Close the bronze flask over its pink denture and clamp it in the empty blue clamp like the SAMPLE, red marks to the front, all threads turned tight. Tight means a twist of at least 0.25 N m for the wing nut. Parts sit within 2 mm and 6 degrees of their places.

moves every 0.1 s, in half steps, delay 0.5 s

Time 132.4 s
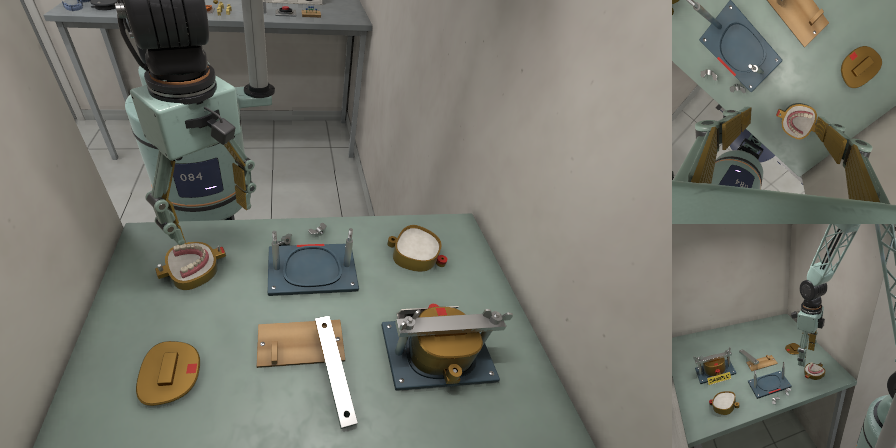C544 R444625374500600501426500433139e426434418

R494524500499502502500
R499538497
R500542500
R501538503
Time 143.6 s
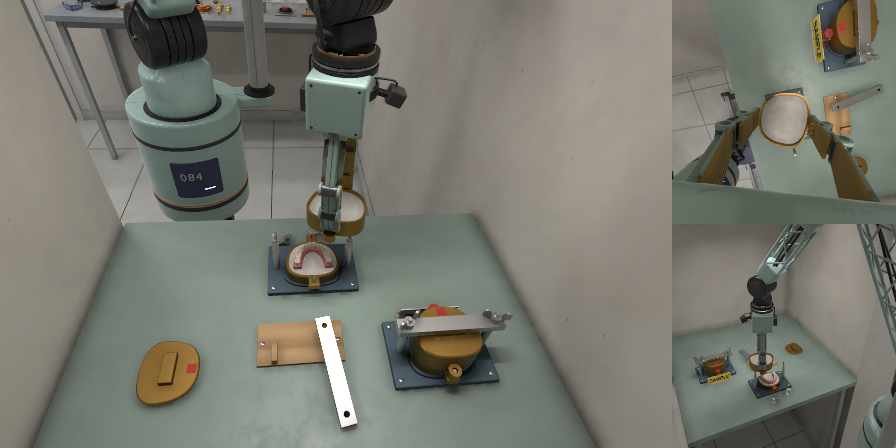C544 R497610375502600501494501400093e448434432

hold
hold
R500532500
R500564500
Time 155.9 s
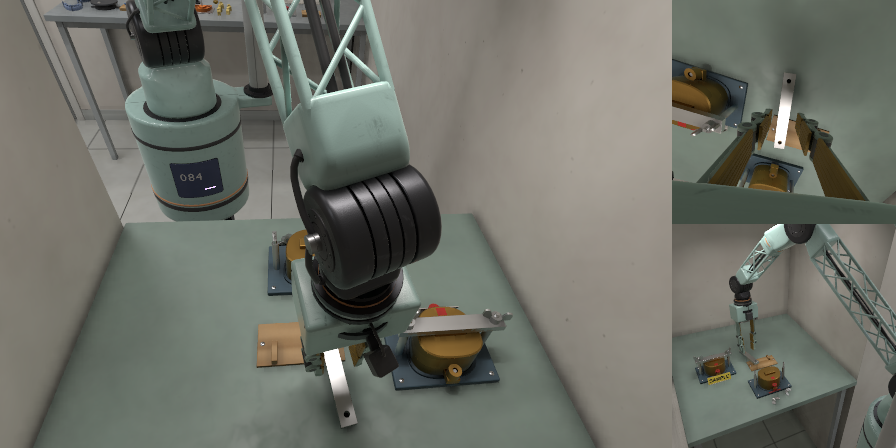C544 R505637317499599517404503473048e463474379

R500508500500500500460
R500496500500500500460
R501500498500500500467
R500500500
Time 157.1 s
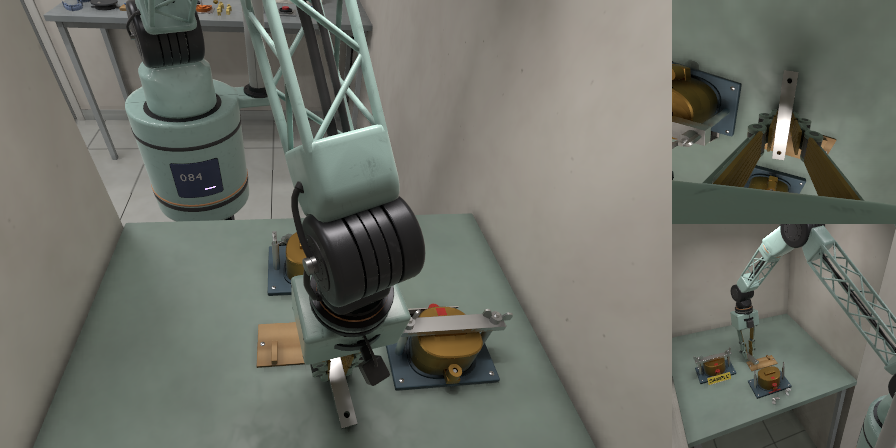C544 R505643319499599515404503471025e464476377

R477456600497436497500
R477466608497438497500
R476470610497438497500
R474470609498438499500
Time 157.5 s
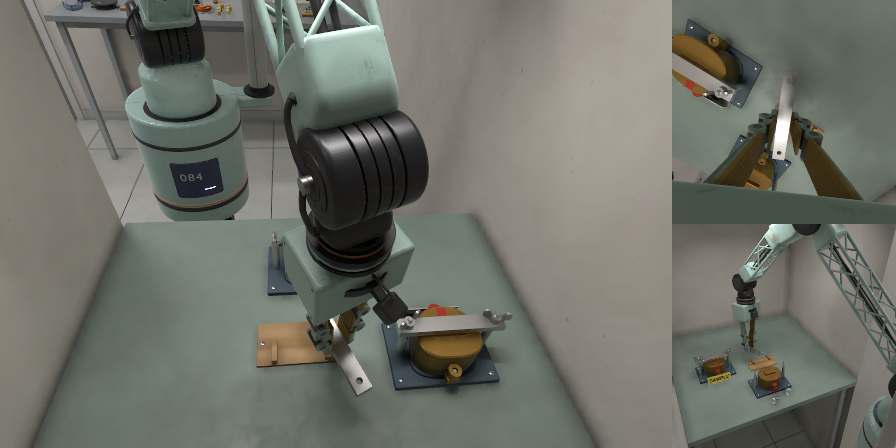C544 R503627327500600510421506439025e459461391

R476472606499440502500
R479476601499446502500
R482492578501452503500
R489510553502462501500
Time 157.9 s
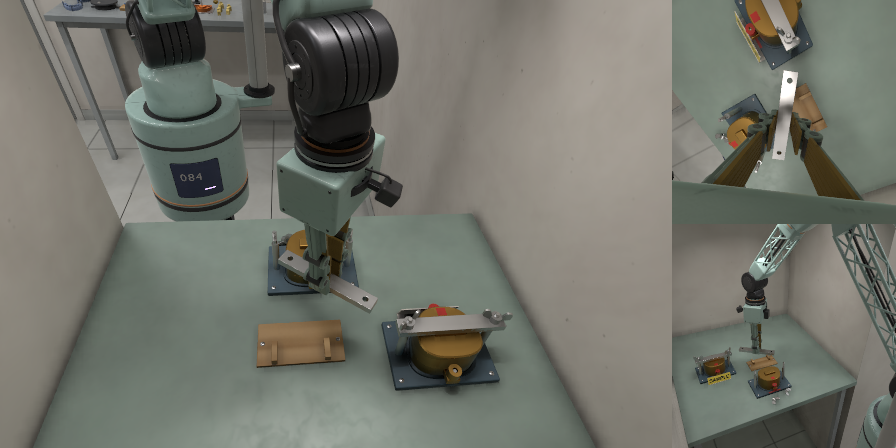C544 R498619350501600503460503409025e453445411

R494518523504478501500
R497512508
hold
hold
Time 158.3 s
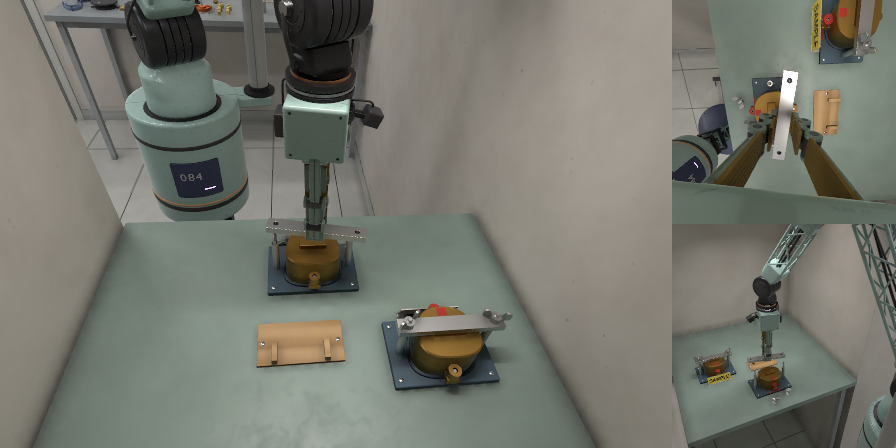C544 R493615371500600499501499400025e449436427

R500498500
hold
hold
R500504500
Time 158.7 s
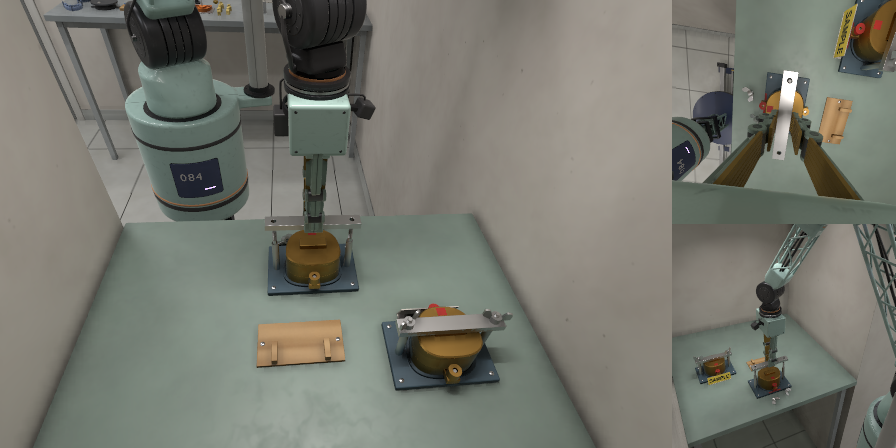C544 R493618374499600500511500401025e450437427

R500510500
R500514500
R500516500
R500518500
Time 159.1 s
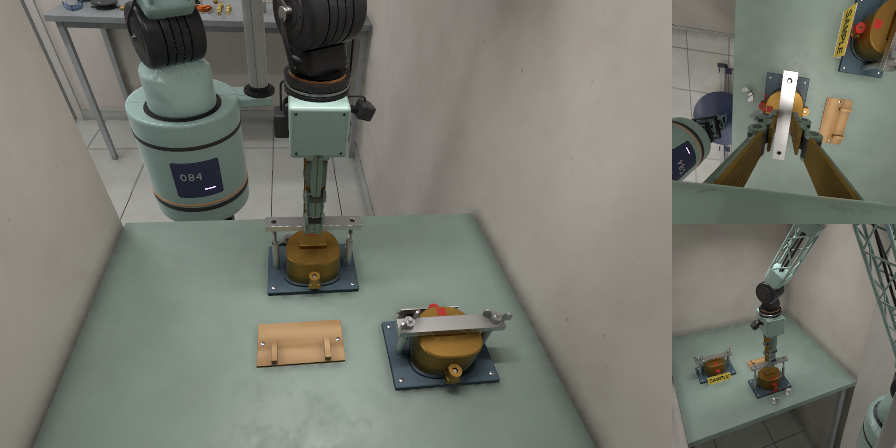C544 R493618374500600500511500401025e450437427

R500522500
R500526500
R500528500
R500518500
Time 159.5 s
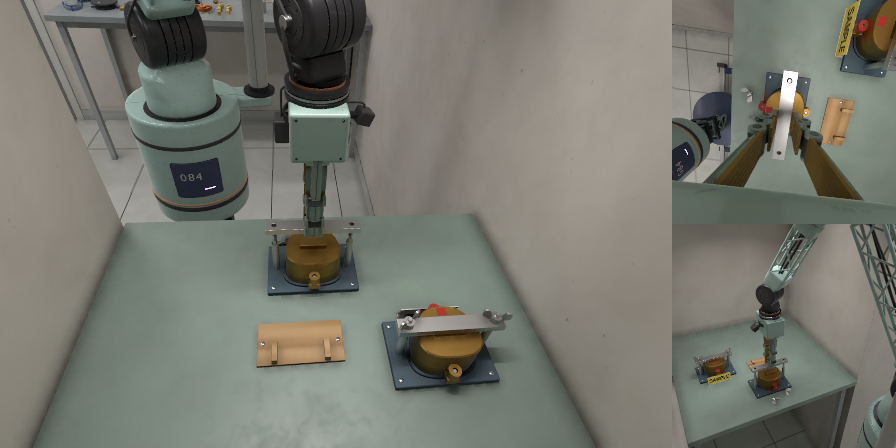C544 R493622374499600500511500401025e452438424

R500508500498500499523
R498504499
hold
R500500500
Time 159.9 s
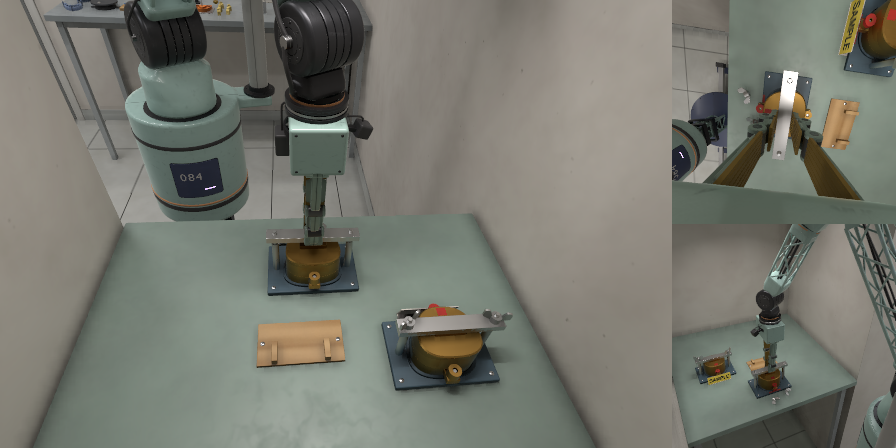C544 R493628374499600500511500401025e455441420

hold
hold
hold
hold
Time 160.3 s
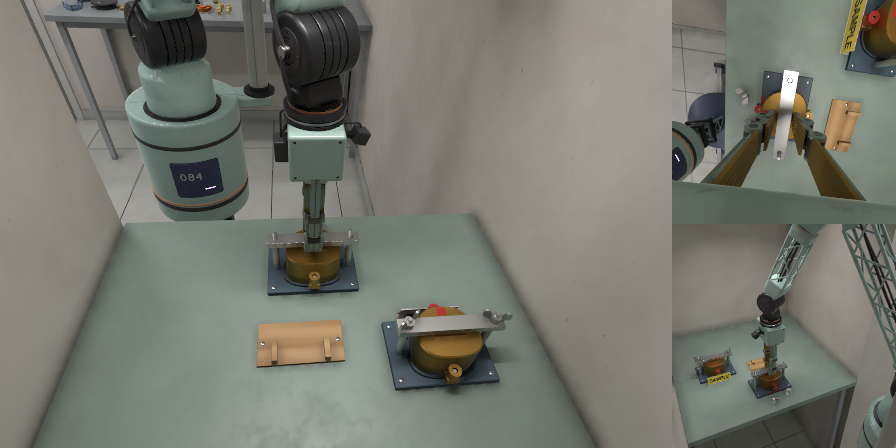C544 R493629374500600500511500401048e455442420

R500472506500514500500
R501446517500530500500
R499450542500548500500
R501476561502562501513
R503504581502566501500
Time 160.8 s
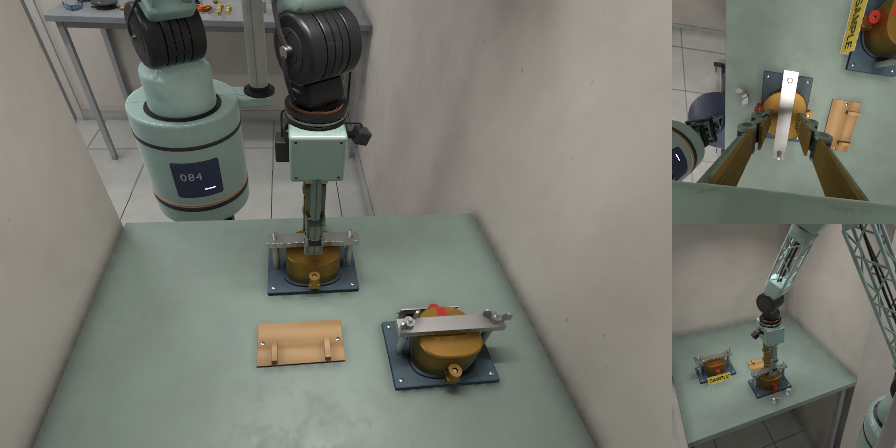C544 R493629374500600500511500401048e456442420

R503524594503566499500
R503548585503566499500
R502562570503568499500
R501568547504552499500
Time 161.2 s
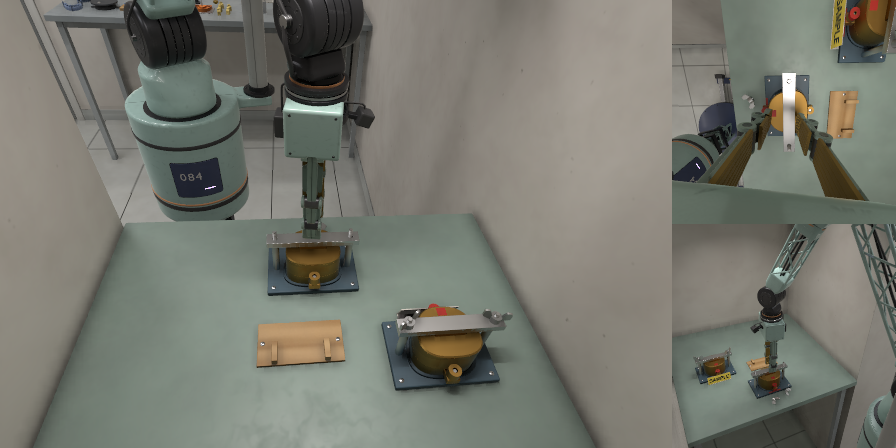C544 R493620380500600499483499401048e451436430

R500566525504528499500
R501550511503510499500
R501530504
R499512502
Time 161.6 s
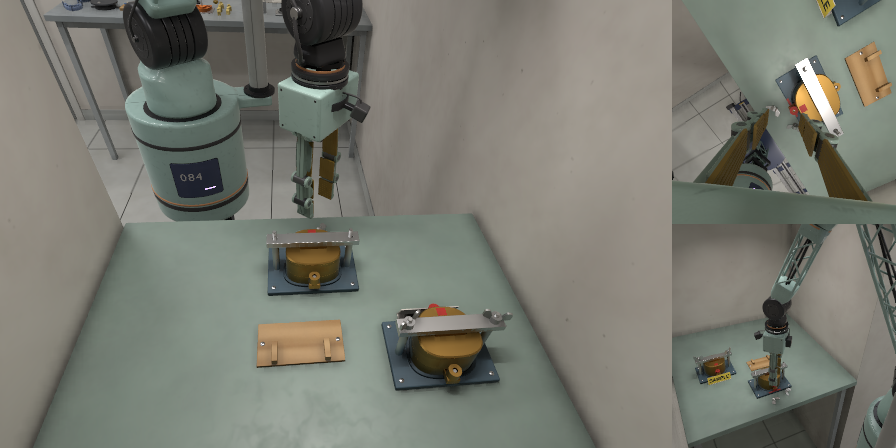C544 R494627399500600498437499422061e458437434

hold
hold
hold
R500504500
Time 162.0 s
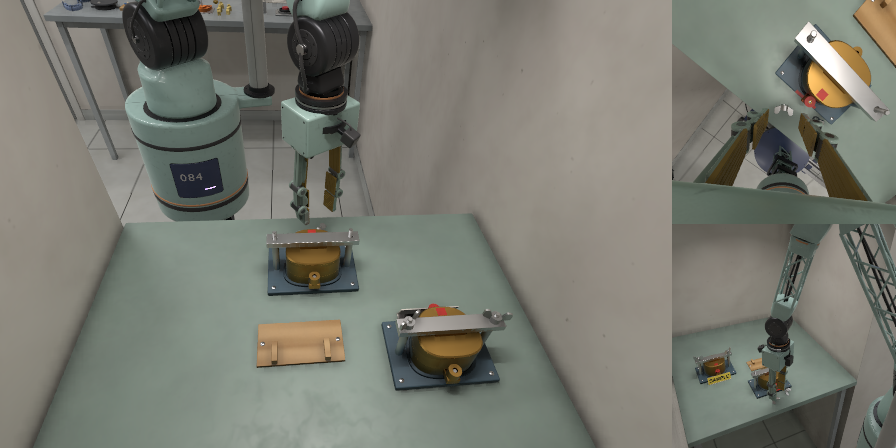C544 R494639404500600499423499437061e467443428

R500518500500502500500
R501532498
R501534498
R500528500
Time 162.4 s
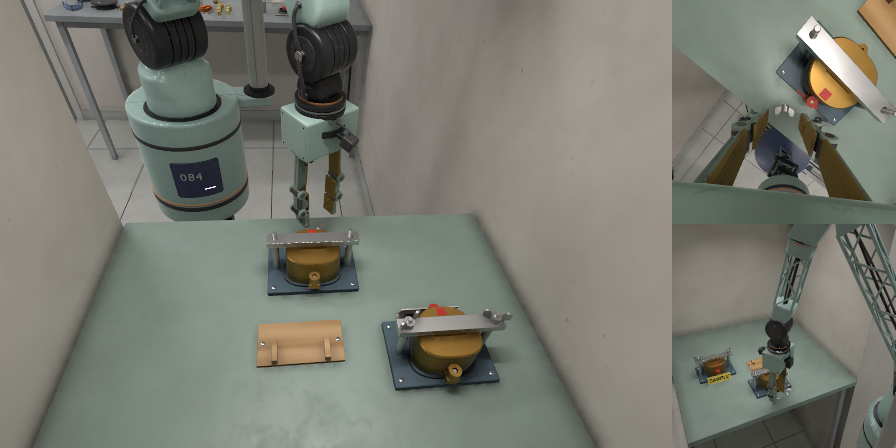C544 R494640404500600500423500436061e467443428

R500524500
R500522500500500500468
R500514500
hold
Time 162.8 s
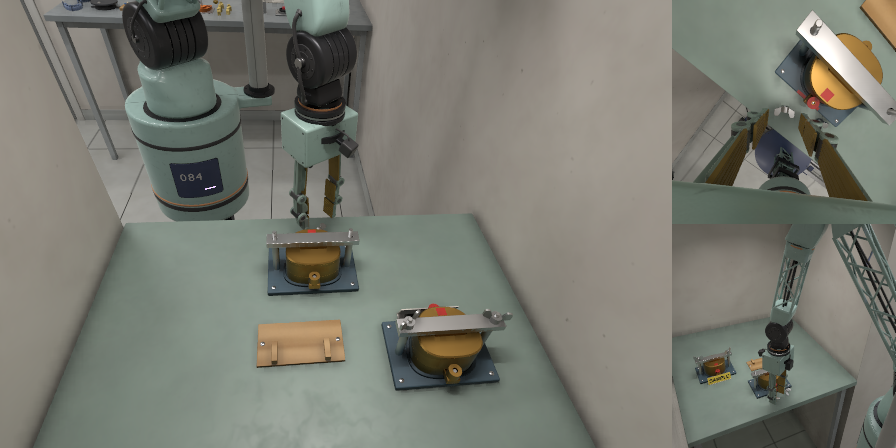C544 R494645404500600500422500437061e471447424

hold
hold
hold
hold
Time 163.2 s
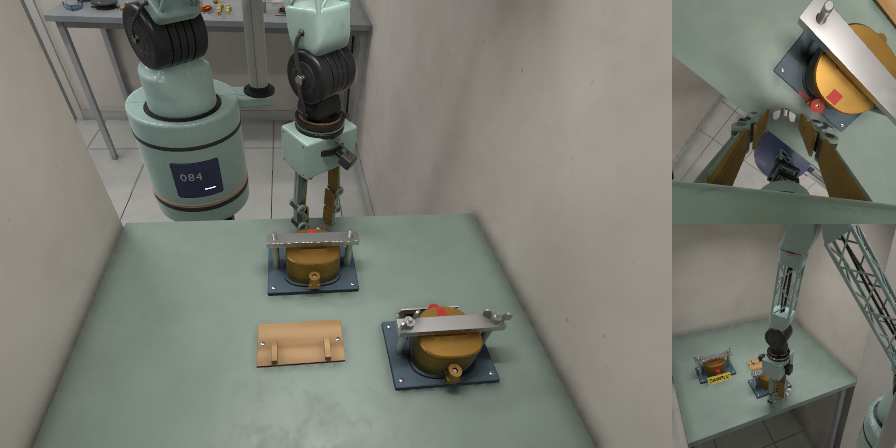C544 R494650404500600500422500437061e475450421

hold
R500470500
R500442500501498503500
R497442501500492513500
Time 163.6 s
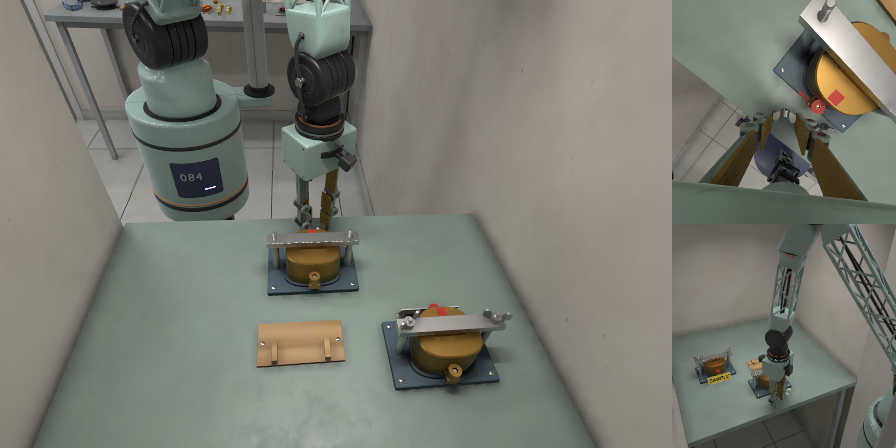C544 R494650404500600500422500437042e475450421

R499464497499486523500
R499472496498482531500
R496464492499478535500
R496460488500476544500
R491458482503474549500
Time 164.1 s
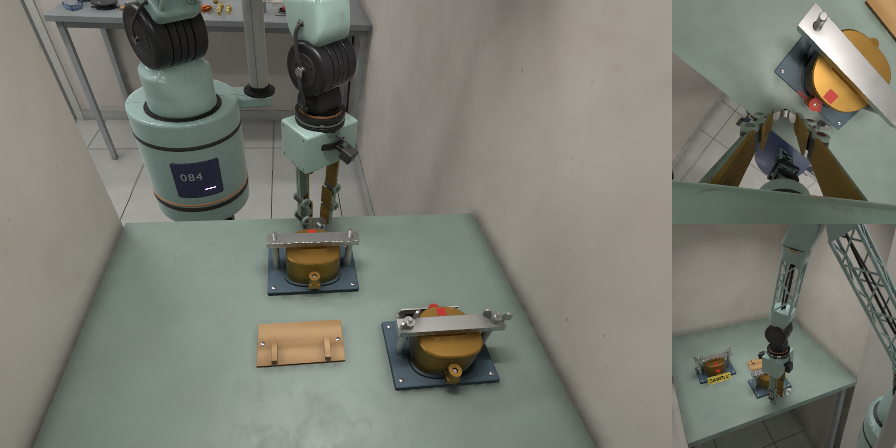C544 R494642404499600500423499436042e469444427

R490462480504472552500
R487466475506472552500
R487468470507474555500
R484472465509476556500
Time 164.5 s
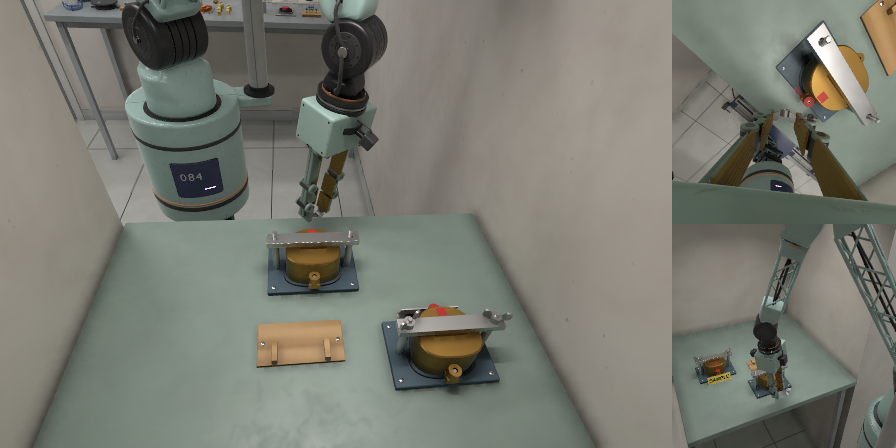C544 R493633402473596498438481424042e475445433

R483476461511476554500
R480480458513478555500
R479484455515480556500
R477486450517482556500
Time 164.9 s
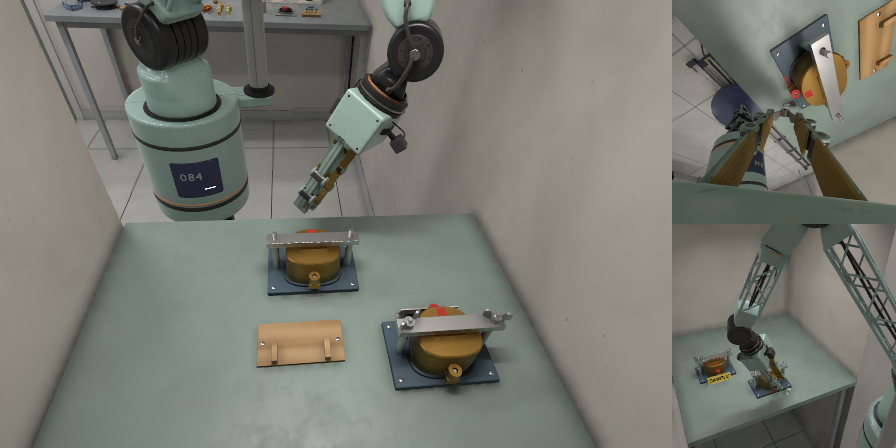C544 R490625397442581495464469412042e489454432

R477486448519482557500
R477488448520484555500
R478488451522488556500
R480498458520490553500
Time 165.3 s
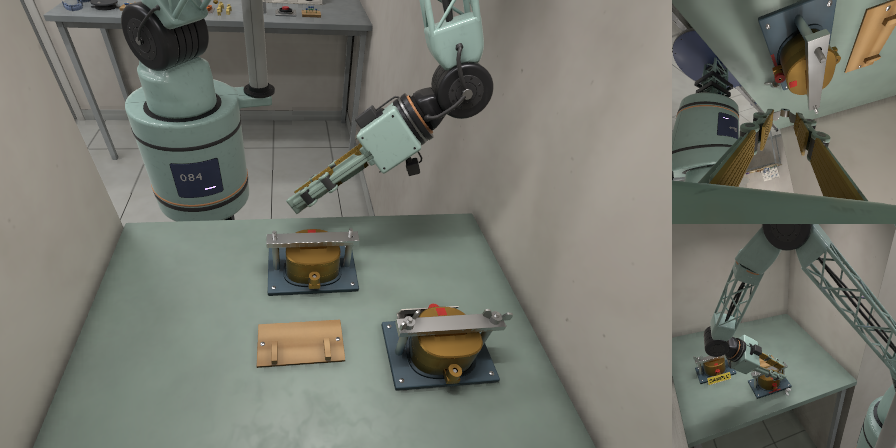C544 R487620390420560493486470406042e505470425

R485514470519492551500
R491520482513494538500
R496520492506496519500
R497512501
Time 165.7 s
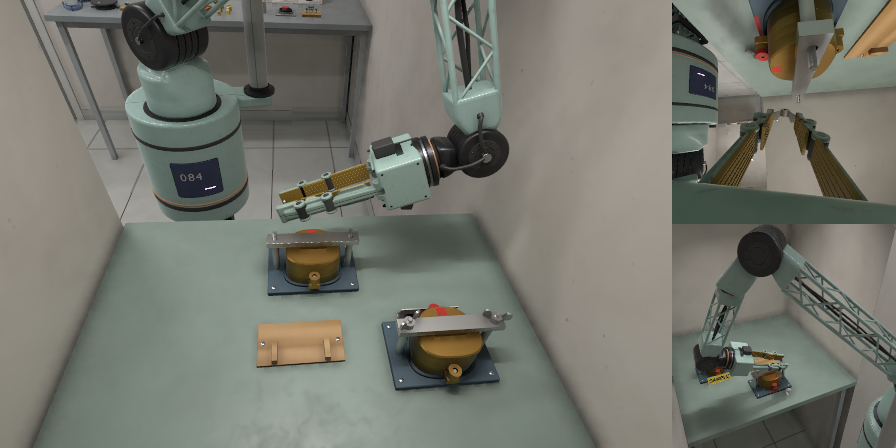C544 R482617379404528491505485401042e517491413

hold
hold
hold
R501504498
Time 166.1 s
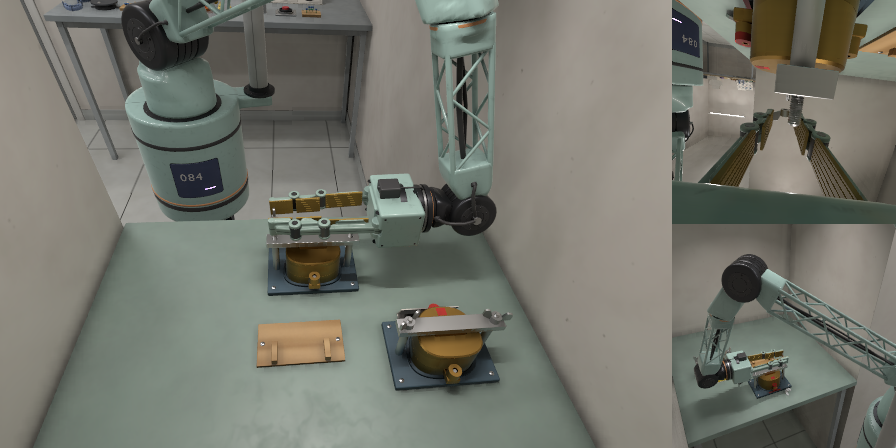C544 R479619373400500490510499400042e525511406

R500510500
R500512500
R500510500
R500510500
